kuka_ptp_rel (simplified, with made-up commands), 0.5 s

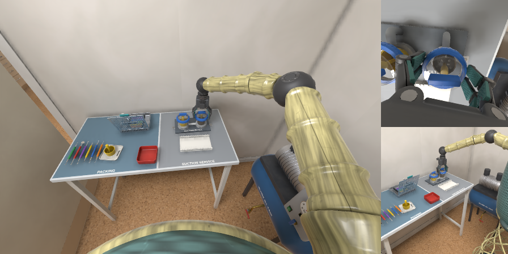R joints 98 14 56 62 -67 -67 -135, 942 -54 95, 0 0 -100, -8 -100 0, 90. Torso joints 760. Camera 133 2 753, 73 2 -69, 2 -100 0

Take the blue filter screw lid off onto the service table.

PTP_REL {A1 0.06, A2 -0.01, A3 0.69, A4 -0.37, A5 -0.19, A6 -1.15, A7 -12.90}
GRIP(80.2)
